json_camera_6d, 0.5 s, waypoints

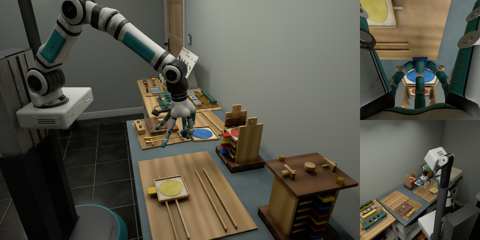R 21 53 991, 15 88 46, 62 -44 64, 89, tips 0 -124 123, 114 -37 127, 15 16 147, 6 -8 132, -20 -9 146. Base. Camera 647, -1 -90 -44
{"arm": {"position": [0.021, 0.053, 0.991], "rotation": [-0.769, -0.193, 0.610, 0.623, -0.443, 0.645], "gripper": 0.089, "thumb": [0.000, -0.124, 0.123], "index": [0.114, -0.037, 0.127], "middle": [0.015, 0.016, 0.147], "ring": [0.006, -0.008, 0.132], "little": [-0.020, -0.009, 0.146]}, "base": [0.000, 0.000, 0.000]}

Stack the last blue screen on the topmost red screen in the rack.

{"arm": {"position": [0.137, 0.034, 1.013], "rotation": [-0.760, -0.151, 0.632, 0.611, -0.496, 0.617], "gripper": 0.073, "thumb": [0.000, -0.124, 0.124], "index": [0.118, -0.038, 0.123], "middle": [0.004, 0.006, 0.140], "ring": [0.005, -0.007, 0.134], "little": [-0.007, -0.001, 0.138]}, "base": [0.000, 0.000, 0.000]}
